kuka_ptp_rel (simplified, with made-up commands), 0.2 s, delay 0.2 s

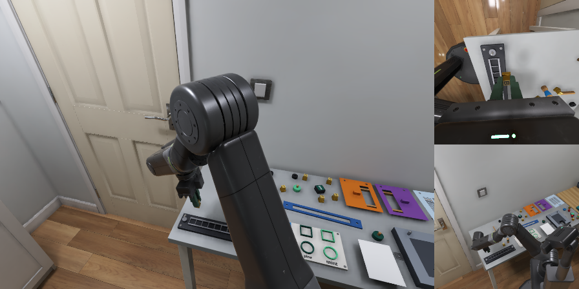R joints -83 45 82 -9 62 147, 211 485 898, 12 -17 -98, 85 52 1, 14. Torso joints 447. Base. Camera -108 65 1506, 58 58 -57, 71 -71 0

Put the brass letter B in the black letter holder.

PTP_REL {A1 -0.26, A2 0.71, A3 0.36, A4 0.49, A5 -0.94, A6 0.27}
GRIP(0.0)
